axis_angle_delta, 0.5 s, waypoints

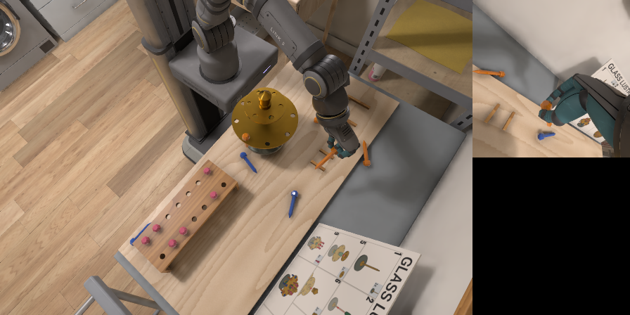R 544 -96 175, -9 -2 -100, 98 -20 -8, 8, tips 13 24 104, 13 53 105, 5 38 53. Base. Camera 569 -425 804, -30 24 -92, 76 64 -8

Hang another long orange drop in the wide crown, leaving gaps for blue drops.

position: -6.8 -0.3 2.8; rotation: 0.77 0.02 0.63 45.4; gripper: 0.0; thumb: 0.1 0.9 -0.3; index: 0.1 -1.0 -0.3; middle: 0.0 0.0 0.1
base: 0.0 0.0 0.0
